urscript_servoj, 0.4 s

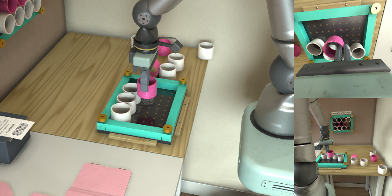R joints -13 13 -11 125 4 43 -1, 433 17 107, 0 0 -100, 0 100 0, 4. Torso joints 476. Camera 203 1015 747, 18 -81 -55, -97 -23 3
servoj([-0.2205, 0.2259, -0.1963, 2.1735, 0.0637, 0.7460, -0.0198])
rq_move(247)
set_torso([0.476])

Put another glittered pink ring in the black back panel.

servoj([-0.2169, 0.2357, -0.1956, 2.1741, 0.0679, 0.7367, -0.0257])
rq_move(255)
